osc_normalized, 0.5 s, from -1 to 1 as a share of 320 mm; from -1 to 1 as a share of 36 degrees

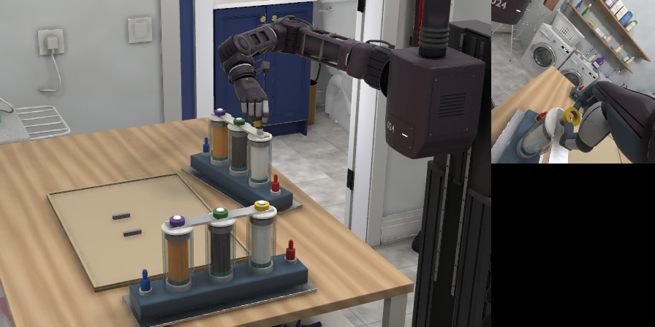R 404 -160 191, 0 22 -98, -1 98 22, 13, tips 14 21 91, 14 55 92, 5 38 52, -9 35 47, -18 35 43. Base. Camera 1101 1517 847, -34 -86 -38, -93 36 1

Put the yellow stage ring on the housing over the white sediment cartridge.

[-0.002, 0.002, -0.022, 0.000, 0.000, 0.000, 1.00, 0.000, 0.000, 0.000, 0.000, 0.000, 0.000, 0.000, 0.000, 0.000, 0.000, 0.000, 0.000, 0.000, 0.000, 0.000, 0.000, 0.000, 0.000]
